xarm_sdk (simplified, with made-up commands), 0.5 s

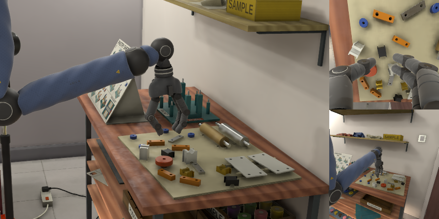R 400 -674 870, 3 -12 -99, 71 -69 10, 37, tips 0 -30 176, 15 29 178, -15 29 178. Base. Camera -1152 -1304 1464, 88 37 -30, 39 -92 4
arm.set_servo_cartesian([400.1, -674.3, 870.3, 174.3, 3.7, 45.5])
arm.set_gripper_position(207)
arm.move_thumb(0.0, -30.5, 176.4)
arm.move_index(15.2, 29.0, 178.0)
arm.move_middle(-15.2, 29.0, 178.0)
base.move(0.0, 0.0, 0.0)

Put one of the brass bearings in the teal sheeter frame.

arm.set_servo_cartesian([315.0, -758.5, 850.7, 178.2, 0.8, 42.7])
arm.move_thumb(0.0, -30.6, 176.2)
arm.move_index(15.2, 29.4, 177.7)
arm.move_middle(-15.2, 29.4, 177.7)
base.move(0.1, 0.1, 0.0)
